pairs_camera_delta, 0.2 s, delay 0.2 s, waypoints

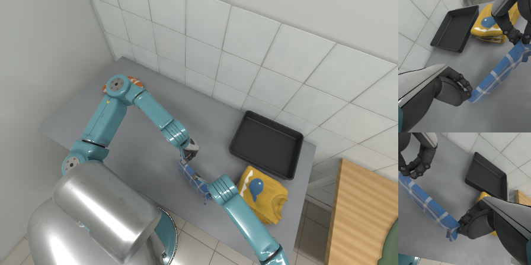R 52 236 720, -36 64 68, 63 -38 68, 0, tips 14 38 125, 22 50 126, 5 50 125. L -62 111 776, -36 64 68, -74 25 -63, 0, tips 16 -44 122, 25 -54 125, 4 -53 124. Base. Camera 1692, 7 -47 -88

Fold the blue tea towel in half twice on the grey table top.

R: position x=+1 y=-1 z=+0 rotation rx=-0.2 ry=-0.4 rz=-0.2 thumb thumb_x=+4 thumb_y=+30 thumb_z=-13 index index_x=-3 index_y=-20 index_z=-10 middle middle_x=+0 middle_y=-9 middle_z=-5 | L: position x=-1 y=-1 z=+1 thumb thumb_x=+2 thumb_y=-21 thumb_z=-10 index index_x=-6 index_y=+15 index_z=-7 middle middle_x=+1 middle_y=+8 middle_z=-4 | base forward=-44 left=-20 turn_left=+4.3
